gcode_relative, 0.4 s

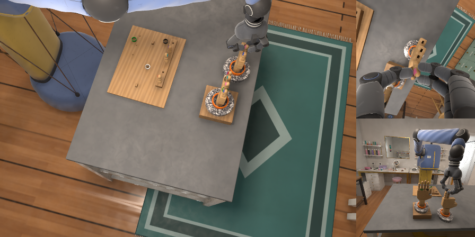R 1027 -147 1045, 7 1 -100, 94 33 7, 9, tips 0 -17 158, 15 14 160, -15 14 160. Base. Camera 884 -809 2147, -5 29 -96, 98 20 1

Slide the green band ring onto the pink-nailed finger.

G91 G1 X-0.1 Y0.0 Z2.2 A0.0 B0.0 C0.0 S16.6
M100 (index) 0.0 1.3 0.0
M100 (middle) 0.0 1.1 0.5
